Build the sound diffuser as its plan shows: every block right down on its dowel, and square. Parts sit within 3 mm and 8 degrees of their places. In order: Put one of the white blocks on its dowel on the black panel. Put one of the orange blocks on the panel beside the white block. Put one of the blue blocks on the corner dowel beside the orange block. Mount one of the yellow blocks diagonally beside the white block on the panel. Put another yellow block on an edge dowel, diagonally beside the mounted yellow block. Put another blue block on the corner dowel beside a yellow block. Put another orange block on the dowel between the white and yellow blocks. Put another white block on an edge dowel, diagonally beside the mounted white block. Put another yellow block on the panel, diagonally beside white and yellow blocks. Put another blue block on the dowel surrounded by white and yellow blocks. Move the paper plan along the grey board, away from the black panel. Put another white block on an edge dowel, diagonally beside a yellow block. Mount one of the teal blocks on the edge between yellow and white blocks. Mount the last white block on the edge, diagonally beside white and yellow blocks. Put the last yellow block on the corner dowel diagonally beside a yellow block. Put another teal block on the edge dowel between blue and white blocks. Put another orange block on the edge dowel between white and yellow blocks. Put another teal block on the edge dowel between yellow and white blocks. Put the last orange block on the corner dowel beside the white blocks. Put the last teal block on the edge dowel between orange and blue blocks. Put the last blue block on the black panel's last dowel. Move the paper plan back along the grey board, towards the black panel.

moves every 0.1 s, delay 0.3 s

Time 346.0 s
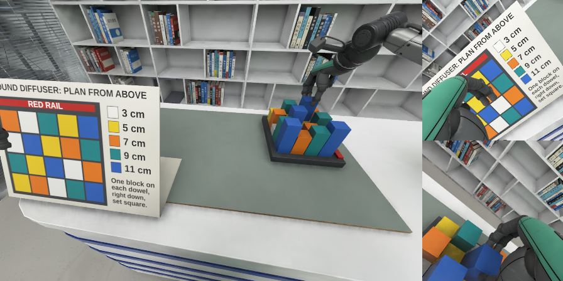C541 R585559369500600500512500599036t515519624i524570626m506570626r490543556l478541551e606529266 L421535279500600500480500402062t515492624i524414625m506414625r490460566l479461560e371540206 E500522

Rt500512498
R500500500t500513498
Ri499494499
Rt501512498
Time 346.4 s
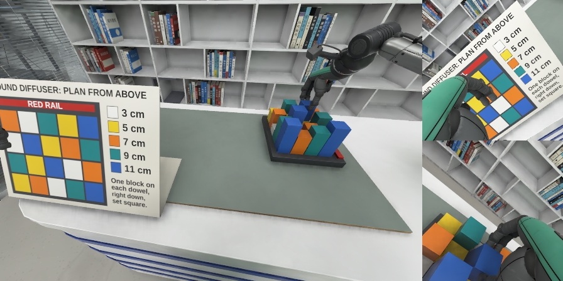C541 R585561369500600500512500599035t515520624i524570626m506570626r490543556l478541551e607529266 L421535279500600500480500402062t515492624i524414625m506414625r490460566l479461560e371540206 E500522

hold
Rt500506499i500497499m500497499
R500499500t499500500i501500500m500499500
Rt500499500i500501500m500501500
Rt500499500i500502500m500502500
Rt500498500i500503500m500503500
R500498499t500497500i500503500m500503500
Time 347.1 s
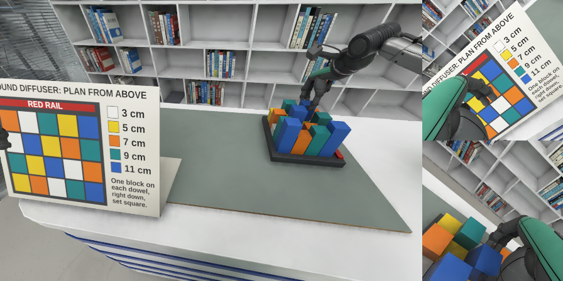C541 R585561370500600500512500599038t514518625i524571626m506571626r490543556l478541551e607529266 L421535279500600500480500402062t515492624i524414625m506414625r490460566l479461560e371540206 E500522

R500496500t500493500i500509500m500509500r500499504l500500502
R500492500t501490500i500512500m500512500l500499503
R500486500t501493500m500510499r500498507l501498506
R500481499
R500479500r500501503l500500503
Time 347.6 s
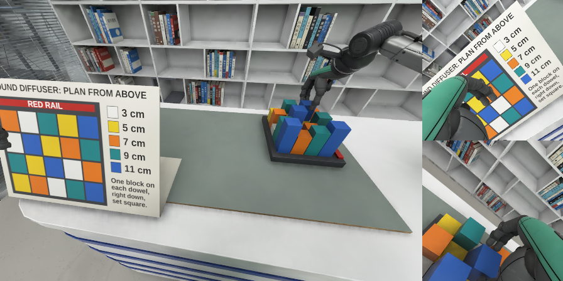C541 R585559369500600500512500599058t515509625i524583626m506583626r490542559l478541553e606529266 L421535279500600500480500402062t515492624i524414625m506414625r490460566l479461560e371540206 E500522

R500479500r500500502l500500502
R500484500r500500502l500500502
hold
Rr500499501
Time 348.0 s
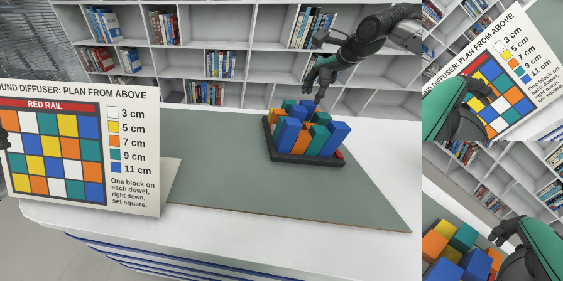C541 R585552370500600500512500599063t515507624i524585626m506586625r490542564l478540557e605526267 L421535279500600500480500402062t515492624i524414625m506414625r490460566l479461560e371540206 E500522

Rr500499501
hold
R498499499t500502500i500498500m500497500 L499499501t500496500i500503500m500503500
R491497496499500500500t500508500i500493500m500492500 L496494505499500500500t500490500i500509500m500508500
R481494493t500512500i500489500m500488500 L491488512498500500500t500487500i500513500m500512500
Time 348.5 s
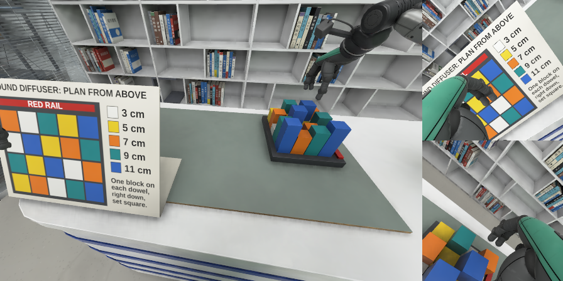C541 R585550369500600500512500599063t515507624i524585626m506586625r490540566l479540559e605526267 L421535279500600500480500402062t515492624i524415625m506414625r490460566l479461560e371540206 E500522

R467490489498501500500t500511500i500488500m500488500e496492502 L483483525497499501500t499489500i500512500m500512500
R456487485497500500500t500509500i500494500m500495500e493490504 L475481536496498501500t500496500i500502500m500502500l500500499
R450485483497500501500t500503500i500495500m500496500e490489507 L471481543495498501500t501483497i499507499m500507498r500500498l500500498
R449484482497500501500t500503500 L469481545495499501500t500499500i500502500m500502500r501500500l501500500
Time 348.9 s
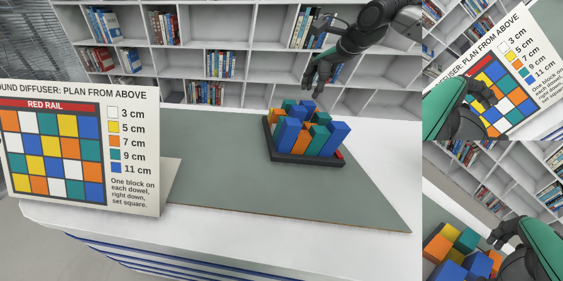C541 R578548367500600499512501599042t515518625i524575626m506574625r490540566l479540559e604524268 L418531284500600497480497402038t515480624i524427625m506426625r490460566l479461560e371535211 E500522

R448485481496500500500t500505499i499495499m500496499r500500499 L468482546495499502500t500494499i500505499m500505499r500500499l501500500
R448485481496500500500t500502500i500499500m500499500r499500500 L468483547494498502500t501483495i499511498m500511498r500499498l500500498
R447485482496500500500i500501500 L468484548494498502500t500504501i500499501m500499501r500500501l500500501
R448485482496500500500r500500501e476487512 L467486548495498502500
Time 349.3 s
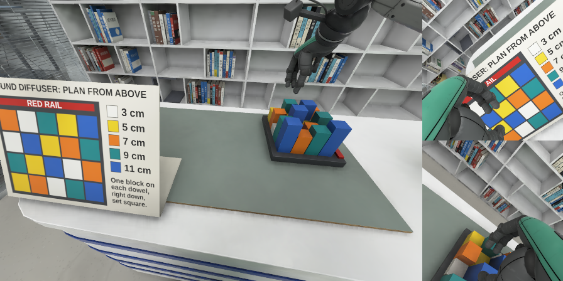C541 R555541359499600494512506599030t515524624i524569625m506569625r490540566l479540559e599520271 L404522304499599488483488402025t515472623i523432625m506431624r490460565l479461559e372525224 E500522

R447485482496500500500m500501500e473483511 L467488548495498502500t499514503r500500502l500500502
R448484481497501501500e471485512 L467492548495498502500
R448484481497500501500l500499501e468486512 L470499544496499502500
R448486482496500501500 L474508538496499502500
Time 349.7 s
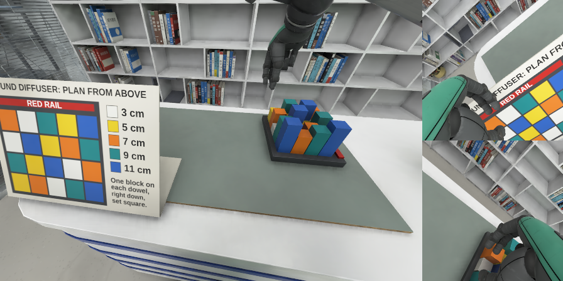C541 R536536353499599490512510599031t515524625i524570626m506570625r490540566l478540559e590515276 L393518321498598480485480403030t515475624i523431626m506430625r490460566l479461560e378515241 E500522

R447484482496500500500 L482513525
R447485481497500500500 L490516512
R447484480497500500500 L495511504500500501500
R448484481497500501500e457484502
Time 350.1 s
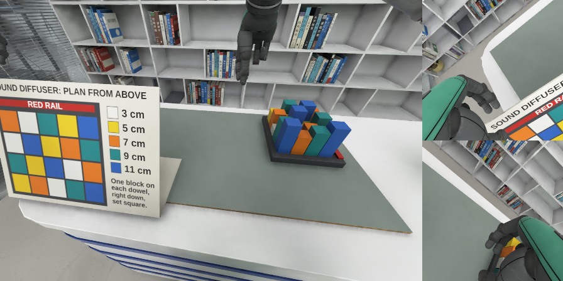C541 R512530344498599484513516598032t515524625i524571626m506570625r490540566l478539560e576510280 L382521337497597474487474404032t515477624i523430626m506429625r490460566l478461560e387509254 E500522

R448485482497500501500
R449486482497500500500
R447488481497500500500
R447489481497500500500e449484486
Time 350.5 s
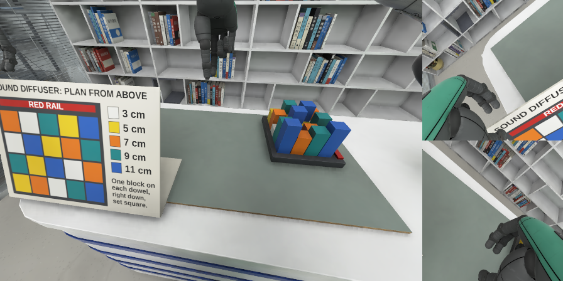C541 R491524337497598480513520597032t515524625i524571626m506570625r490540566l478539560e559505282 L382523338496596474487474404032t515477624i523430626m506429625r490460566l478461560e387511255 E500522

R451492482497500501500e453481481
R458496484498501501500e458485481
R469502489e470491486
R480507493499500500500
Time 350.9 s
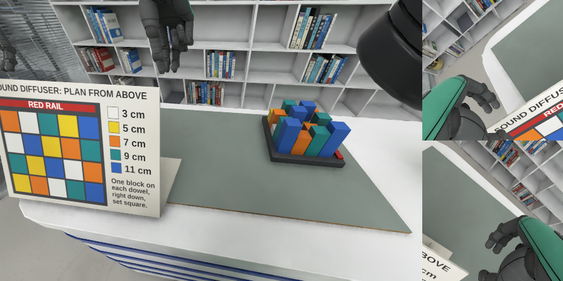C541 R471519329497597475513525596032t515524625i524571626m506570625r490540566l478539560e538498276 L382522337496596474487474404032t515477624i523430626m506429625r490460566l478461560e388510255 E500522

R491507497
hold
hold
hold
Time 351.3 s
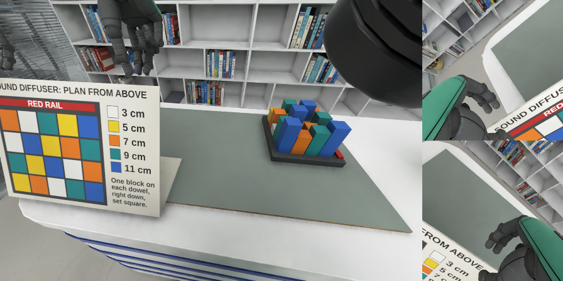C541 R463522327497597474513526596032t515524625i524571626m506570625r490540566l478539560e529497273 L382522337496597474487474404032t515477624i523430626m506429625r490460566l478461560e387510255 E500522

R500499499
R500503498t500506500i500494500m500495500 L500503499t500495500i500506500m500505500
R500509497 L500510498
R500514496t500506500i500494500 L500515496i500507499m500505500
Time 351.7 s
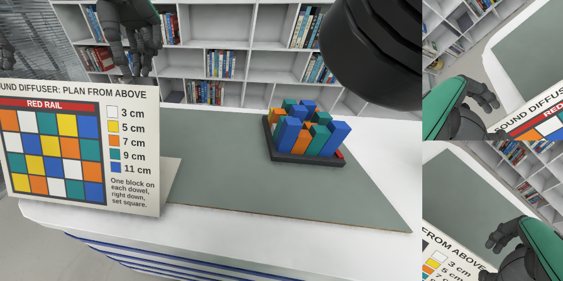C541 R463522327497597474513526596032t515524625i524571626m506570625r490540566l478539560e529497273 L382522337496596474487474404032t515477624i523430626m506429625r490460566l478461560e387510255 E500522

R500517495t500505500i500494500m500495500 L500518495t500496500i500507499m500505500
R500517495t500504500i500494500 L500516495501500500500m500505500
R500513496t500505500i500494500m500495500 L500513496t500496500i500504500m500505500
R500508497t500505500i500494500m500495500 L500508498t500496500i500504500m500505500
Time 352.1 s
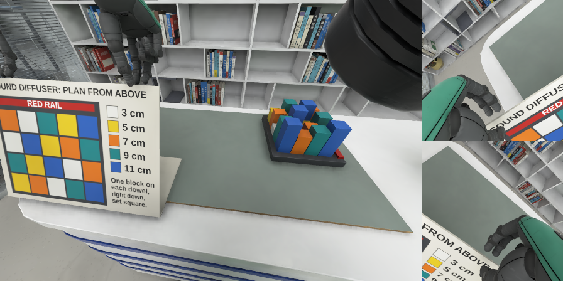C541 R463528325497597474513526596017t515531625i524562626m506564625r490540566l478539560e533498275 L382528336496596474487474404018t515471624i523439625m506436626r490460566l478461560e384514252 E500522

R500505498t500505500i500494500m500495500 L499505498t500496500i500504500m500505500
R500502499500501501500t500505500i500493500m500495500 L500502499t500496500i500504500m500505500
Rt500505500i499499499m500495500 Lt500496500i500504500m500506500
Rt500505500m500495500 Lt500496500i500504500m500506500
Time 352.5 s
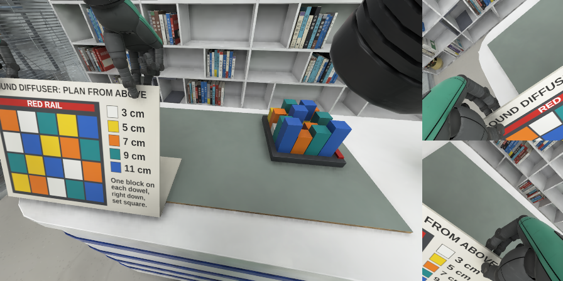C541 R463531325497597474513526596006t515536625i524556626m506558625r490540566l478539560e535500276 L382532335496597475487474404009t515467624i523444625m506442626r490460566l478461560e382516250 E500522

Rt500501499m500495500 Lt500496500i500504500
Rt501517494i498489497m499494497r500500498l501501499 Li500499500m500501499
Rt504532484i496481493m498487491r500500497l501500497 Lt501485495i498507497m499508496r500500499l500500499
Rt506542475i494476490m498482487l501500497 Lt503470486i496514493m499515491r500500497l501500497
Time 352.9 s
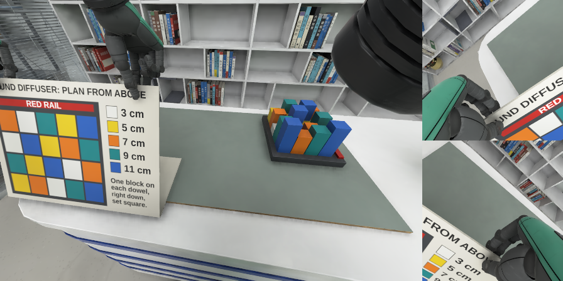C541 R463531324496597474513526596001t515539625i523555625m507554626r490540566l478539560e535500277 L382532335496597475487474404001t515463625i524447626m506447626r490460566l478461560e382517250 E500522

Ri495477489r500500497l501500497 Lt505461476i495521489m498521486
Rm501482488r500500497l501501497 Lt506463478r500500497
Ri494477488r500500497 Lt506463478i496521489m499521486r500500497l501500498
Rr500500497l500500498 Ll500500498
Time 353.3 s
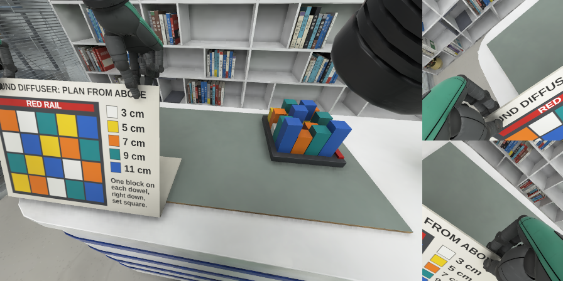C541 R463531324496597474514526596000t515541624i524553626m506553625r490540563l479539556e535500276 L382532335496597475487474404000t515459623i522448625m505448625r490460563l479461557e382517250 E500522

Rr500500497l500500498 Lr500500497l500500498
Lm497521487r500500497l500500498
Rm498482489r500501498l500501498
L502499500r500499497l500499498
